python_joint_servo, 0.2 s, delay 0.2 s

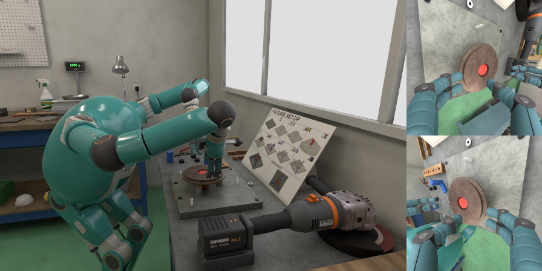R joints 104 65 -47 69 -61 107 -80, 559 -210 148, -27 51 -82, 38 -72 -58, 42, tips 0 -31 146, 12 29 146, -12 29 147. L joints 135 58 -83 119 -92 54 39, 479 -57 147, 31 -50 -81, 43 -68 59, 42, tips 0 30 146, 12 -29 147, -12 -28 146. Torso joints 340. Base. Camera 747 -957 455, -26 93 -26, 96 26 -1
right.servo_j([1.818, 1.136, -0.818, 1.202, -1.060, 1.860, -1.397])
right.gripper.move(0.042)
right.move_thumb(0.000, -0.031, 0.146)
right.move_index(0.012, 0.029, 0.146)
right.move_middle(-0.012, 0.029, 0.147)
left.servo_j([2.356, 1.012, -1.451, 2.075, -1.612, 0.939, 0.681])
left.gripper.move(0.042)
left.move_thumb(0.000, 0.030, 0.146)
left.move_index(0.012, -0.029, 0.147)
left.move_middle(-0.012, -0.028, 0.146)
torso.move(0.340)
base.move(0.000, 0.000, 0.000)

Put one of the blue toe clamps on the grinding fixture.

right.servo_j([1.802, 1.171, -0.810, 1.258, -1.055, 1.825, -1.336])
right.move_thumb(0.000, -0.030, 0.146)
left.servo_j([2.338, 1.023, -1.441, 2.057, -1.558, 0.934, 0.566])
left.gripper.move(0.037)
left.move_thumb(0.000, 0.026, 0.145)
left.move_index(0.012, -0.027, 0.147)
left.move_middle(-0.012, -0.026, 0.146)
